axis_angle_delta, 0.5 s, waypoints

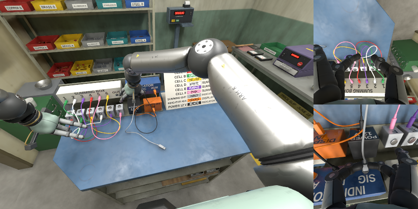R 719 25 990, 37 10 -92, -5 99 9, 8, tips 0 -15 130, 23 76 146, 0 11 129, -23 77 146. L 489 342 1036, 21 -4 -98, 17 98 -1, 24, tips 0 22 144, 23 -101 131, 0 -20 147, -23 -102 129. Base. Camera 132 -13 1516, 68 -13 -72, -19 -98 0

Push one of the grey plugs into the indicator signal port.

right position: 1.3 -0.1 0.0; rotation: 0.04 -0.02 1.00 2.9; gripper: 0.0; thumb: 0.0 1.7 -1.1; index: 0.0 0.2 -0.1; middle: 0.0 -2.4 -1.8; ring: 0.0 0.1 -0.1
left position: 0.1 0.0 -0.1; rotation: 0.56 0.80 0.21 0.2; gripper: 2.5; thumb: 0.0 0.1 0.0; index: 0.0 -0.2 -0.2; middle: 0.0 0.0 0.0; ring: 0.0 0.0 0.1
base: 0.0 0.0 0.0
